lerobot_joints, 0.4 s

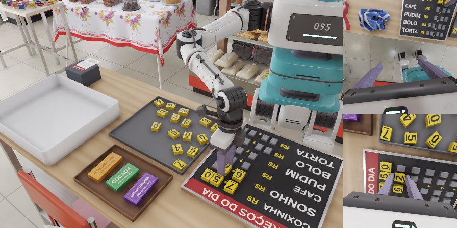R joints 86 33 -91 77 87 -86 149, 550 -205 881, 0 0 -100, -96 27 0, 41. L joints 130 45 -82 122 -45 103 -95, 266 158 1159, 0 0 -100, 0 -100 0, 128. Torso joints 360. Base. Camera 1171 -112 1573, -73 -31 -61, -36 93 -5
{"right_j1.pos": 85.5, "right_j2.pos": 33.4, "right_j3.pos": -91.1, "right_j4.pos": 76.8, "right_j5.pos": 86.9, "right_j6.pos": -85.8, "right_j7.pos": 149.0, "right_grip.pos": 32, "left_j1.pos": 130.0, "left_j2.pos": 44.7, "left_j3.pos": -82.0, "left_j4.pos": 122.5, "left_j5.pos": -45.5, "left_j6.pos": 102.8, "left_j7.pos": -94.8, "left_grip.pos": 100, "t1.pos": 359.9, "forward.pos": 0.0, "left.pos": 0.0, "turn_left.pos": 0.0}

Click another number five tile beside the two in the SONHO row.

{"right_j1.pos": 87.0, "right_j2.pos": 33.7, "right_j3.pos": -90.1, "right_j4.pos": 77.3, "right_j5.pos": 87.7, "right_j6.pos": -87.8, "right_j7.pos": 149.1, "right_grip.pos": 32, "left_j1.pos": 130.0, "left_j2.pos": 44.7, "left_j3.pos": -82.0, "left_j4.pos": 122.5, "left_j5.pos": -45.5, "left_j6.pos": 102.8, "left_j7.pos": -94.8, "left_grip.pos": 100, "t1.pos": 359.9, "forward.pos": 0.0, "left.pos": 0.0, "turn_left.pos": 0.0}
